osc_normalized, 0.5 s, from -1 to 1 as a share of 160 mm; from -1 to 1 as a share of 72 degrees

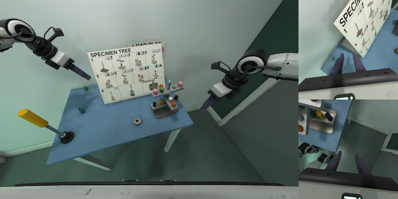R 450 -302 892, 8 4 -100, 44 -90 0, 56. L 601 352 971, 35 -23 -91, -54 -84 1, 36. Base. Head 0 50. Camera 147 0 1307, 65 0 -76, 0 -100 0

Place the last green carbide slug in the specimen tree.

[0.000, 0.000, 0.000, 0.000, 0.000, 0.000, 0.13, 0.324, 0.531, -0.499, -0.003, -0.005, 0.129, 0.44, 0.000, 0.000, 0.000, 0.000, 0.000]
